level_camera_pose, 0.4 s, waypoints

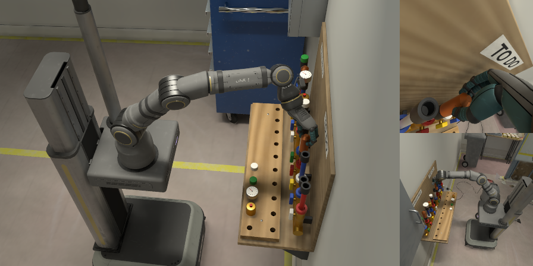R 249 1053 865, 3 100 -7, 57 -8 -82, 23, tips 13 20 105, 20 56 105, 5 56 105. Base. Camera 1348, -5 76 65, 100 7 0
R562763466503600493557492418023t500500500i500500500m500500500 B500500500

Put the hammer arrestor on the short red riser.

R561756468504600494557493418039t500492500i500509500m500509500
